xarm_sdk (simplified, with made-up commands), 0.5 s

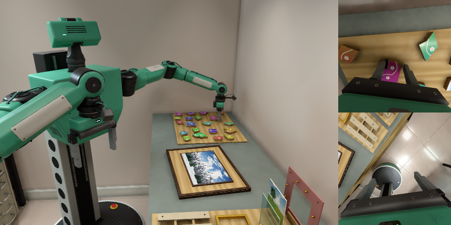R 448 -224 293, 0 -1 -100, 0 -100 1, 110. L 329 851 29, -1 0 -100, 42 -91 0, 52. Base. Camera 981 -581 638, -57 75 -35, 80 60 -1
right.set_servo_cartesian([447.5, -224.4, 292.8, 179.5, 0.0, 0.0])
right.set_gripper_position(850)
left.set_servo_cartesian([328.9, 850.8, 28.7, -179.8, 0.4, 24.9])
left.set_gripper_position(402)
base.move(0.0, 0.0, 0.0)

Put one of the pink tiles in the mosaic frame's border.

right.set_servo_cartesian([447.4, -224.2, 292.8, 179.6, 0.0, 0.0])
left.set_servo_cartesian([329.2, 850.3, 29.4, -179.9, 0.2, 24.9])
left.set_gripper_position(216)
base.move(0.0, -0.2, 0.0)
